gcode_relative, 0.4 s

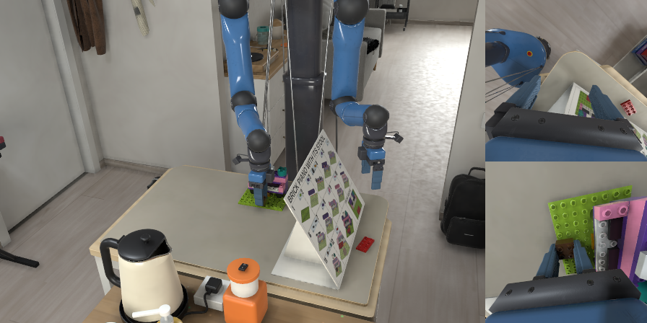R 468 18 37, 0 0 -100, -100 -3 0, 30. L 321 357 98, 0 1 -100, 89 46 1, 94. Base. Camera 1712 520 938, -79 -36 -49, -38 92 -6

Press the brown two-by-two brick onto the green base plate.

T1 G91 G1 X-1.4 Y-0.1 Z15.2 A0.0 B0.0 C0.0 S0.2
M100 (base) 0.1 0.1 0.0
